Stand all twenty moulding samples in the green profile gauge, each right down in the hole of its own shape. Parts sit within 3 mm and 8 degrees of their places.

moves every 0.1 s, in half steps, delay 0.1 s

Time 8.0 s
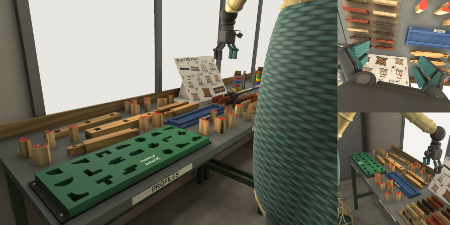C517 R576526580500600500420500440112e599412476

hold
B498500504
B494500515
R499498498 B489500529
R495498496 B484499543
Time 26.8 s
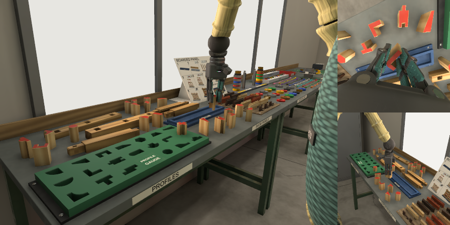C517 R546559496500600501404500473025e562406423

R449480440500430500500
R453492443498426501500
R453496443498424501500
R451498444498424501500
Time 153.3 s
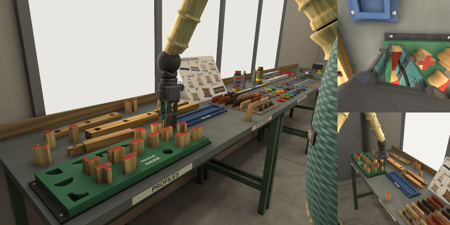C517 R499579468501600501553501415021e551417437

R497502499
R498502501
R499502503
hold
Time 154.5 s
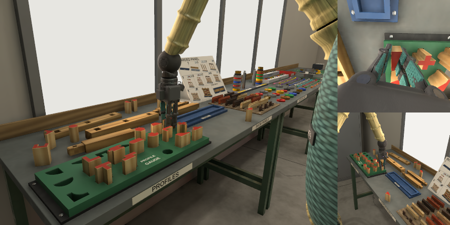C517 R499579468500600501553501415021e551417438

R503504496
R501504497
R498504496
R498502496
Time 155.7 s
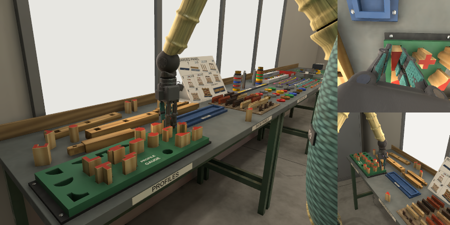C517 R498579468502600501553500415021e550417437

R498502501501502502500
R501502502
R503502501
R502502499
R504504498500498500500
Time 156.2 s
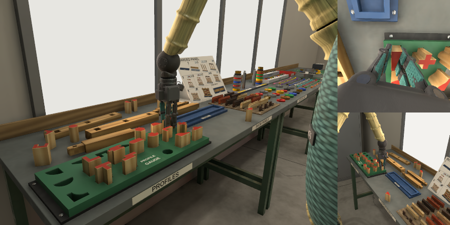C517 R499579468501600501552500415021e551417437

hold
hold
R500502500
R501502502
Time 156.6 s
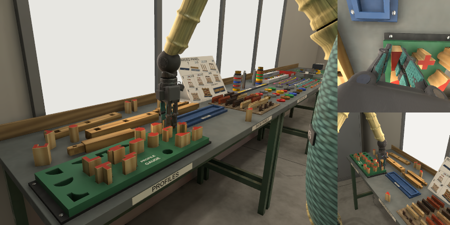C517 R499579468501600501553500415021e551417437

R504504503
hold
R504502503
R506504504
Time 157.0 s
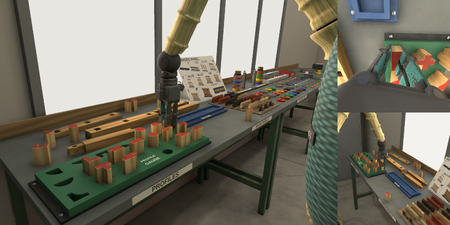C517 R499579468501600501553500415021e551417438

R508504503
R500500500500500500500
hold
hold
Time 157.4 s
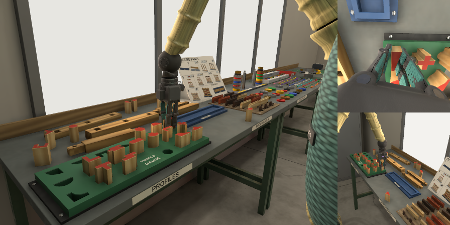C517 R499579468500600500553500415021e552417438

hold
hold
R502498499500500500510
R502496499500500500509
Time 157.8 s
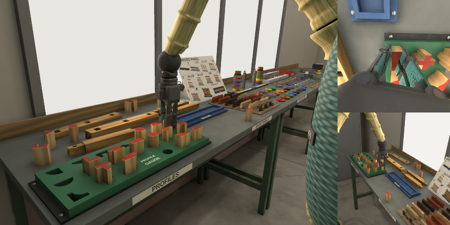C517 R499579468500600500553500415021e552417438

R500494500
R500492500
R500478500
R499464503
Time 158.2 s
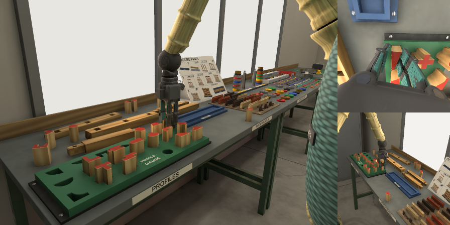C517 R499577469501600500553500415030e554415437

R499448516
R496442536
R493456569500502500500
R487472598500504500506
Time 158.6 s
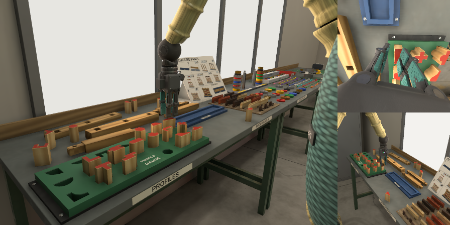C517 R499567472500600500553500415030e559412437

R486486613500506500500
R487490615500506500500e497526555
R488494614500506500500
R486500613502506499500
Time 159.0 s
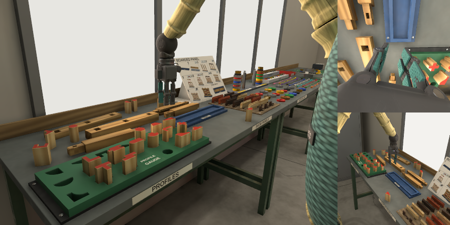C517 R495563499500600500549499413036e561417453

R486506613503504501500
R487508615503504501500
R488510614501506502500
R486512613501506502500
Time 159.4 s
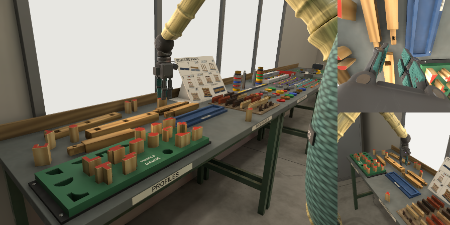C517 R492564525501600500546500411036e560427468

R486514613500506500500
R486516608502506499500
R487514598503504501500e483558547
R489512584
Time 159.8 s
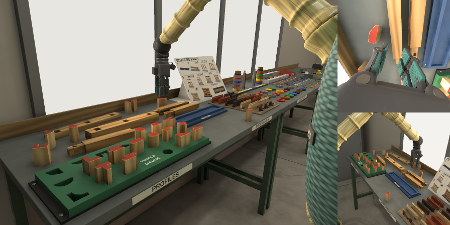C517 R489567550501600499541499409036e557441481

R492508558
R494506532
R497502513
hold
